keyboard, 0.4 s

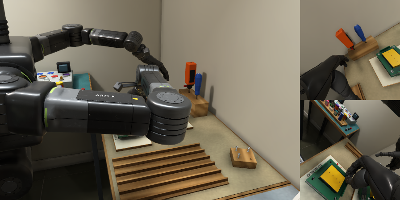R -57 442 831, 5 100 5, -43 -2 90, 2, tips 15 36 125, 21 52 125, 4 54 126, -12 48 122, -28 50 110. L 27 387 1051, 0 100 -1, -90 -1 -44, 96, tips 15 21 119, 21 -113 120, 3 -99 125, -13 -114 118, -28 -111 97. Base. Camera 529, 0 42 91, 100 0 0

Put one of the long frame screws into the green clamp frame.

R> f5 x2
